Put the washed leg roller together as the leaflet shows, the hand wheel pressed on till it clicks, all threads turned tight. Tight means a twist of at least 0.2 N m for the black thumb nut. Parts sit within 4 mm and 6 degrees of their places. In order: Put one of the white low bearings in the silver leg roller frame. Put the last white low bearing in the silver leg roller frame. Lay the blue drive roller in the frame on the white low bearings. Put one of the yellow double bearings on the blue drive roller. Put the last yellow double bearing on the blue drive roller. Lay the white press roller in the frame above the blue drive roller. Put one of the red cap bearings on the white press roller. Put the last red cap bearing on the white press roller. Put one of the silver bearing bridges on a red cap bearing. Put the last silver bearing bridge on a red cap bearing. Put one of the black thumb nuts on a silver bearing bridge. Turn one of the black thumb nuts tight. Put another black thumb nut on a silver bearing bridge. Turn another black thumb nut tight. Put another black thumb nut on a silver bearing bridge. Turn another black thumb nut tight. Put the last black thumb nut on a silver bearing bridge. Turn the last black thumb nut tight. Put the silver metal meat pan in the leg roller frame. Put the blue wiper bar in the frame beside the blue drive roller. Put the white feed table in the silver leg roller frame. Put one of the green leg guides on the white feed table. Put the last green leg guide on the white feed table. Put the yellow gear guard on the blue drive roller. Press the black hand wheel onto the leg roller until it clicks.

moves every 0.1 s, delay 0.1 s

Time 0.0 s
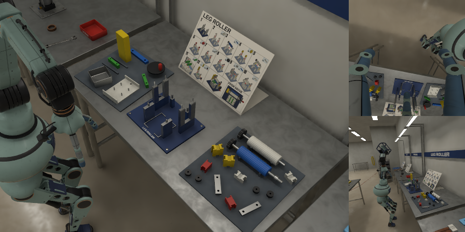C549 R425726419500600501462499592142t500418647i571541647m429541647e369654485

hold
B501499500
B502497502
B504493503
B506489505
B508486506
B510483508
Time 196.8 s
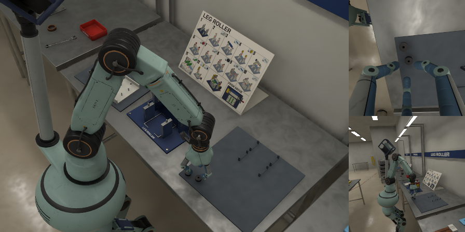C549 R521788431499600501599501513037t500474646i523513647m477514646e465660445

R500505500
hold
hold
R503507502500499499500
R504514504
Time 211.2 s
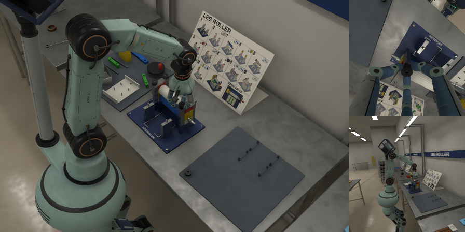C549 R508761491500600500452500587020t500481646i517509646m485508646e442653454

R499499500500558501500t500509496i489495495
R500499501500558501500
R500499501501558500500
R499499500501559500500
R499499500500559500500
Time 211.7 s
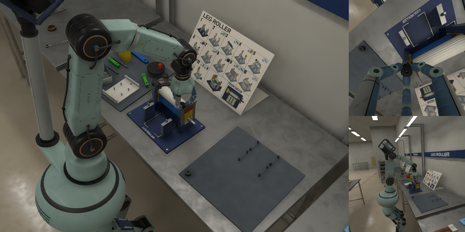C549 R508761491500600501557499582020t500481646i516509646m485508646e442654454

R500499501500559500500
R500499501501559500500
R500499501501559500500
R500499501500559500500
R500499501500558500500
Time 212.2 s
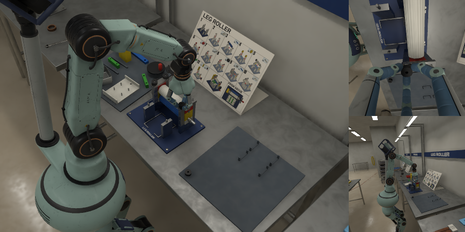C549 R508761490500600500599500485020t500482646i516510646m484508646e442654454

R500499501501559500500
R500499501501558500500
R500499501500559500500
R500499501500558500500
R500499501500558500500
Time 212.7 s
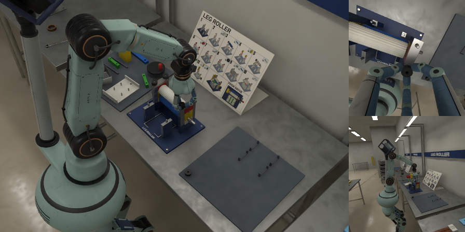C549 R508761491500600500529500404020t500482646i516510646m484509646e442654454

R500499500500559500500
R500499500500559500500
R500499501501554500500t500506497i492495496m508495496
R500499501500534500500t500502499i497498499m503498499
R500499500500506500500t500499500i500501500m499500500
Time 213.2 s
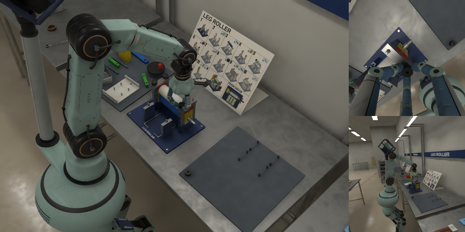C549 R508761491499600500432500426021t500482646i517510646m485509646e442654454

R500499500500476499500t500497500i502502500m497501500
R500499500500453499500
R500499500499444500500t500498500
R500500500499442500500
R500501500500441500500
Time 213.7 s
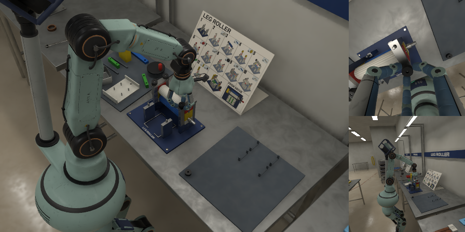C549 R508760491500600500493500400027t500479646i519512647m482510646e442654454

R500500500500442500500m499501500
R500500500500442500500t500499500
R500500500500441500500
R500500500499442500500
R500500500499442500500i501499500
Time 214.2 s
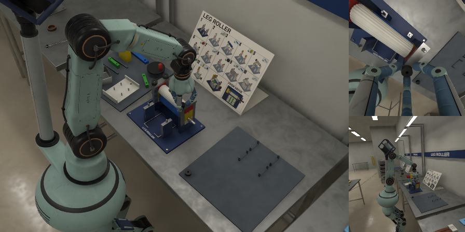C549 R508760491500600500586500449028t500478646i519512647m481511646e442653454

R500500500500441500500
R500500500500441500500
R500500500500442500500
R500500500500442500500
R500500500499443500500
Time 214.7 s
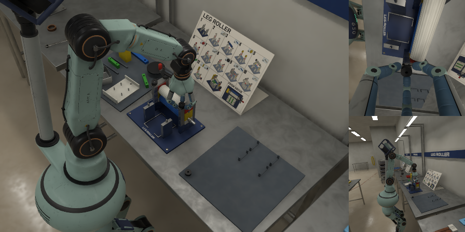C549 R508760491500600501583499556029t500478646i520511647m481511646e442653454

R500500500499443500500
R500500500500442500500
R500500500500441500500
R500500500500441499500
R500500500500442499500
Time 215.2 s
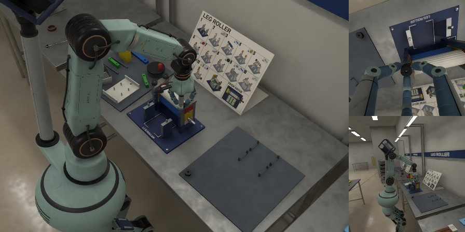C549 R508760491500600501487499599029t500478646i520511647m481511646e442653454

R500500500499443500500
R500500500499442500500
R500500500500442500500
R500500500500442500500
R500500500500442499500
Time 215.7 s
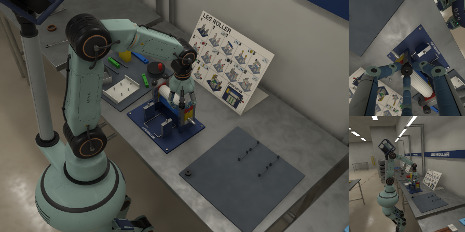C549 R508760491499600501405499532029t500478646i520511647m481511646e442654454

R500500500500446499500t500504500i495498500m504498500
R500500500500466500500
R500500500500488500500t500504500i495498500m504498500
Rt500501500i499499499
Rt500503499i495496497m504498498
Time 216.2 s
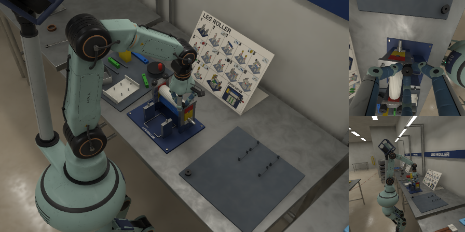C549 R508760491500600501405500469022t500481647i517511647m484510647e442654454

Rt500506497i491494495m507496496
R500500500
R500500500500504500500
R500500500500525500500
R500499500500547500500
R500499500500556500500
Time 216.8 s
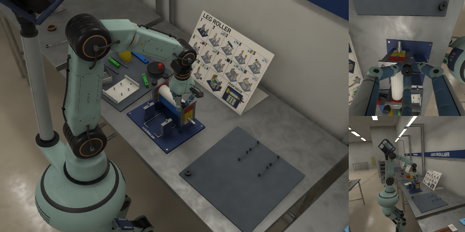C549 R508761491500600500400500495020t500482646i516510646m485509646e442654454

R500500500500558500500t500506497i490494495m507496496
R500500500500560500500t500507497i489493495m508495496
R500499500501559500500t500508497m509495496
R499499500501559500500
R499499500501558500500
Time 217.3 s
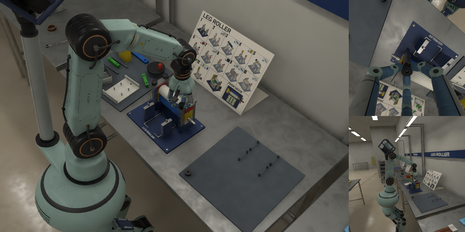C549 R508761491500600500452500588020t500481646i516509646m485508646e442653454

R499499500500558501500i489494495
R499499500500558501500
R499500501501559500500
R499500501501559500500
R499499501500559500500
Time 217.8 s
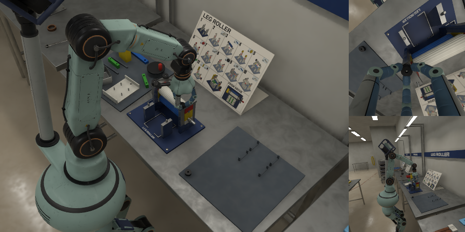C549 R508761491500600500558500582020t500481646i515509646m484508646e442653454

R500499501500559500500
R500499501501558500500
R499499501501558500500
R500499501501558500500t500508496i491493495m511497495
R500499501500559500500
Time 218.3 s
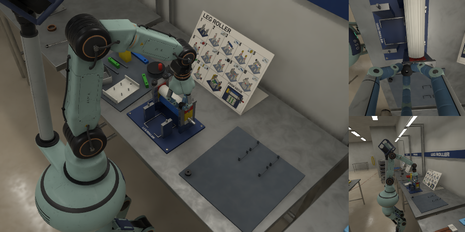C549 R508761490500600500599500484020t500482646i515510647m484508646e442654454

R500499501500558500500
R500499501501558500500
R500499501501559500500
R501499501500558500500
R501499501500559500500i489493494m509494495
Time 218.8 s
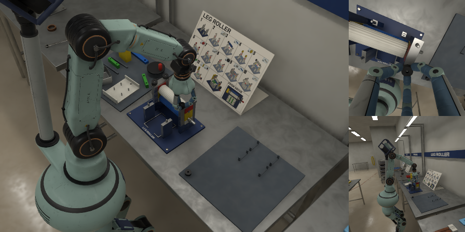C549 R507761490500600500529500404020t500482646i516509647m485510646e442654454

R501499501500558500500
R501499500500559500500
R500499500500555499500t500505498i492495496m507496497
R500499500500534499500t500502499i497498499m503499499
R500499500500507500500t500499500i501500500m499501500
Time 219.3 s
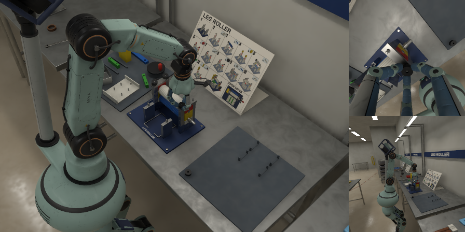C549 R508761491500600500432500427020t500482646i516509647m485509646e442654454

R501499500500476500500t500497500i503502500m497502500
R501500500500453500500
R500500500500443500500t500499500
R500500500500442500500
R500500500500442500500m499501500
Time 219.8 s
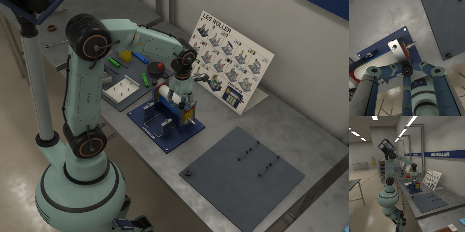C549 R508760491500600500491500400027t500479646i519511647m482511646e442654454

R500500500499441500500t500499500
R500500500499441500500m499500500
R500500500500442500500
R500500500500442500500
R500500500500442500500
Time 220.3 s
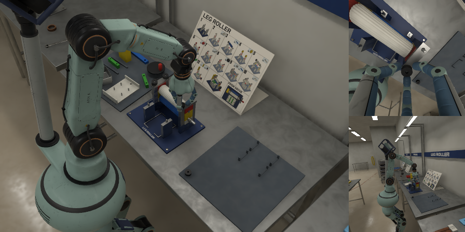C549 R508760491500600500586500449028t500478646i519511647m481511646e442653454

R500500500500442500500
R500500500499441500500
R500500500499442500500t500499500
R500500500500441500500
R500500500500443500500
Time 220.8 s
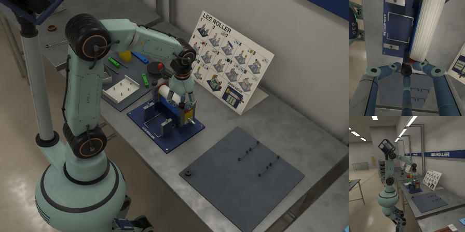C549 R508760491500600500584500555029t500478646i519511647m481511646e442653454

R500500500499442500500
R500500500499441500500
R500500500500441500500
R500500500500442500500
R500500500500442500500
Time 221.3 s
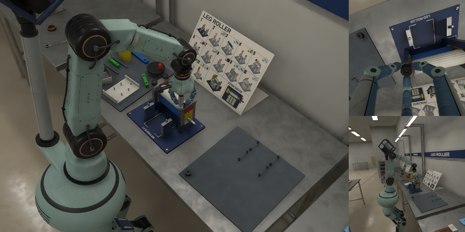C549 R508760491500600501489499599029t500477646i519511647m481511646e442653454

R500500500499441500500
R500500500499441499500
R500500500500441500500
R499500500500441500500
R500500500500442500500
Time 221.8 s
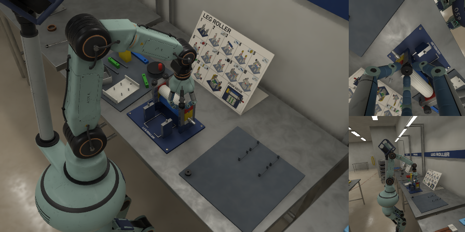C549 R508760491500600500406499534029t500477646i519511647m481511646e442654454

R500500500500445500500t500504500i495497499m504498500
R500500500500466500500
R500500500500488499500t500504500m504498500
Rt500504500i501500500m504498500
R500500500500500500500t500502501i501500500m500500499
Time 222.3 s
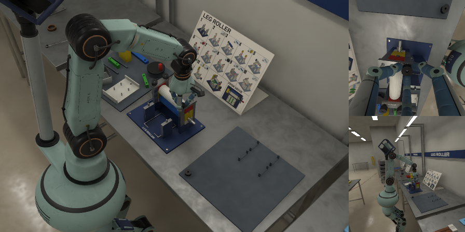C549 R508760491500600500404500470023t500481646i517510647m484510647e442653454

Rt500502499i495496498m504498498
Rt500505497i490493495m508495496
R500500500500504500500
R500500500500524500500i492495496
R500500500500547500500m507496497
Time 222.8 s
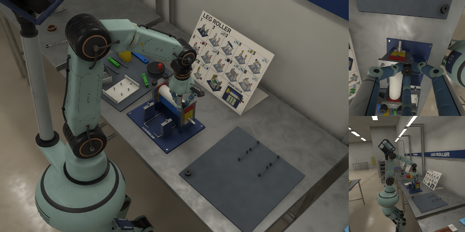C549 R508760491500600500403500478020t500482646i516509646m485509646e442654454

R500500500500557500500i491496496
R500500500500559500500t500506497i490495496m508495496
R500500500501558500500t500507497i489495495m509494495
R500500500501559500500t500508497i489495495m510494495
R500500500500558500500
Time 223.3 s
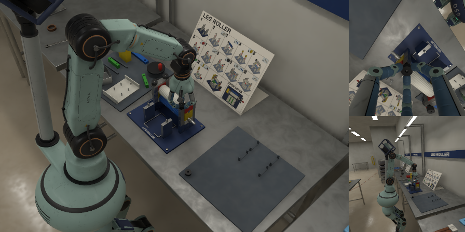C549 R508761491500600501434500575020t500482646i516509646m485509646e442653454

R500500500500558501500
R499500500501559501500
R499500500501559500500
R499500500500558500500
R499500501500558500500
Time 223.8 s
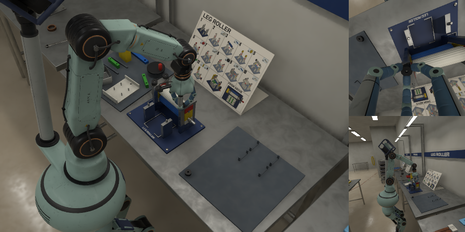C549 R508761491500600500538500593020t500482646i515509646m485509646e442653454

R499500501500559500500
R499500501501559500500
R500500501501559500500
R500500501501558500500
R500500501500559500500
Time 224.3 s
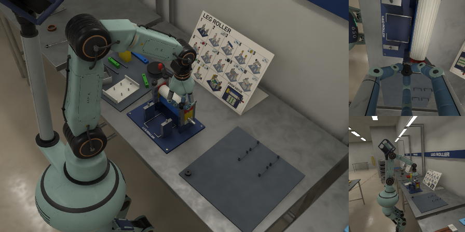C549 R508761490500600500600500506020t500482646i515510646m484509646e442654454

R500500501500558500500
R500500501501559500500
R500500501501558500500
R500500501500558500500
R500500501500558500500i491493495
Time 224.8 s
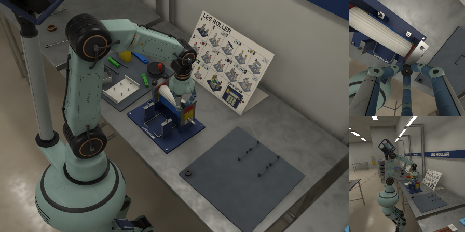C549 R508761490500600500549500413020t500482646i515510646m484509646e442654454

R500500501500558500500
R500500501500559500500
R501500501500559499500
R501500501500554499500t500505497i492495496m508495496
R500500501501533500500t500502499i497498499m503498499
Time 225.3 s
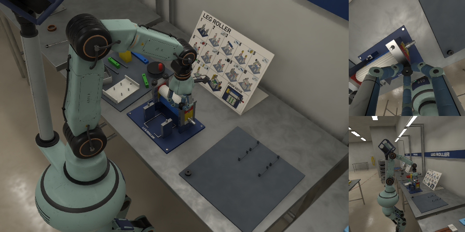C549 R508761491500600500444500417020t500482646i516510646m485509646e442654454

R501500500500507500500t500499500i501500500m499500500
R501500500500478500500t500497500i502502500m497501500
R500500500500456500500t500497500m497501500
R500500500500448500500
R500500500500445500500
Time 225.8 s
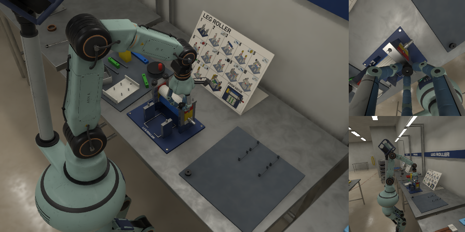C549 R508761491500600500467500406026t500479646i518512647m482511647e442654454

R500500500500445500500t500499500i501500500
R500500500500446500500m499500500
R500500500500446500500
R500500500500445500500
R500500500500445500500
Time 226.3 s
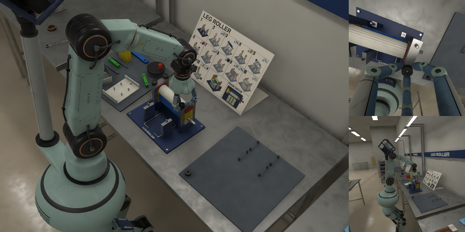C549 R508761491500600500565500424028t500478646i519512647m481511647e442654454

R500500500500446499500t500499501
R500500500500445499500
R500500500499446500500
R500500500499446500500
R500500500500446500500
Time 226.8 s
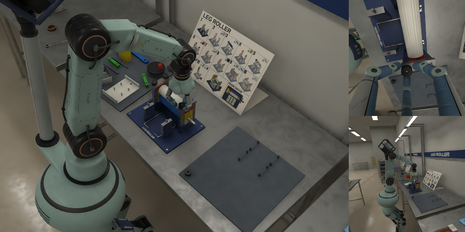C549 R508761491500600500598500517029t500477647i519512647m481511647e442654454

R500500500500445500500
R500500500499445500500
R500500500499445500500
R500500500500447500500
R500500500500446500500
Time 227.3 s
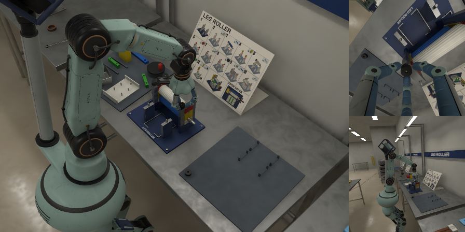C549 R508761491500600500535500594029t500477647i519512647m481511647e442653454

R500500500500445500500
R500500500499446500500
R500500500499450500500t500506500i496497500m505498500
R500500500500468500500
R500500500500489500500t500506500i495497500m505497500
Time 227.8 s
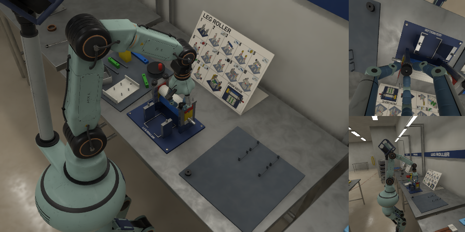C549 R508761491500600500442500582025t500479647i518510647m483510647e442654454

Rt500503499i498499499m502499499
Rt500506497i494496497m506496497
Rt500509495i491494494m510494494
Ri491494495
R500500500500504500500t500510495i489493494m511494494
R500500500500523500500t500514493i484491491m516491491
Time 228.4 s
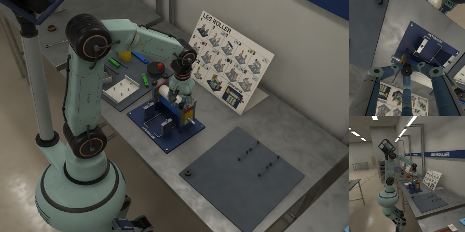C549 R508761491500600500440500580020t500481647i516509646m485509646e442654454

R500500500500543500500t500515493i483490490
R499500500501551500500t500516492i482490489m517490489
R499500500501554500500t500518491i479488487m520489487
R499500501500554500500t500519490i478487486m522488486
R499499501500554500500t500520490i477486485m523487485
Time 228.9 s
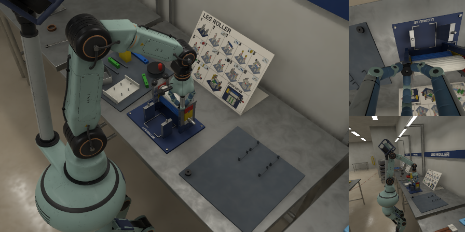C549 R508761490500600500520500598019t500482646i515509646m485508646e442654454

R499499501501554500500
R499500501501553500500
R500500501500555500500
R500499501500554500500
R500499501501554500500
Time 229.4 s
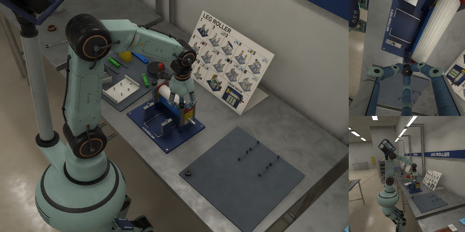C549 R508761490500600500594500534018t500482646i515509646m485508646e442654454

R500500501501552500500
R500500502500541500500
R500499502500531500500
R500499501501526500500
R500500501501526499500i475489485m521483485
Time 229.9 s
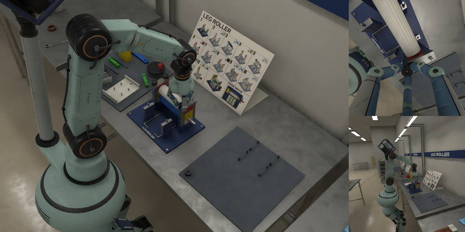C549 R508761490500600500590500456018t500483646i516506646m487512646e442654454

R501499501500526499500i474491485m520481485
R501499501500525500500i473493485m518479485
R501499501500525500500i472494485
R500499501500525500500
R500499501500525500500i472495485m518478485
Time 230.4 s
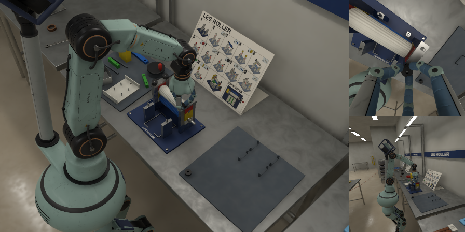C549 R508761491500600500559500419018t500484646i517505646m488513645e442654454

R500499500500524500500
R500499500500518500500i471496484m517476484
R500499500500512500500
R500499500500510500500i471498484m517475484
R500499500500509500500
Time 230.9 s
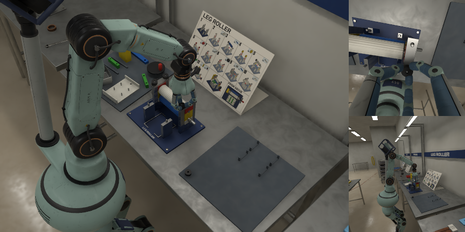C549 R508761491500600500529500404018t500484646i516505646m488513646e442654454

R500499500500509500500t501518490i470498484m516475484
R500499500500509500500
R500499500500509500500t501518490i470499484m516474484
R500500500500497500500
hold
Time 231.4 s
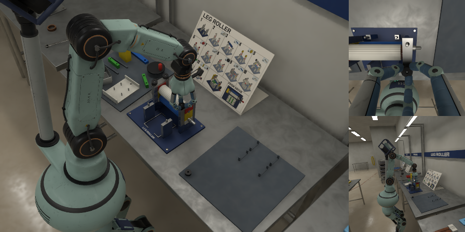C549 R508761491500600500515500401018t500484646i516506646m487512646e442654454

Rt501518490i470500484m516474483
hold
hold
Rt500510495i483499492m511485492
Rt500501500i498500500m501498500
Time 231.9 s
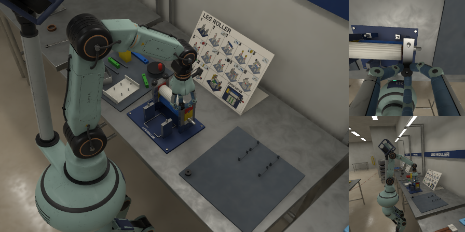C549 R508761491500600500521500402018t500484646i515507646m486511646e442654454

Rt500498500i502501500m499501500
Rt500496500i503502500m497501500
Rt500495500i504504500m495501500
Rt500495500i504505500m494500500
Ri502504500
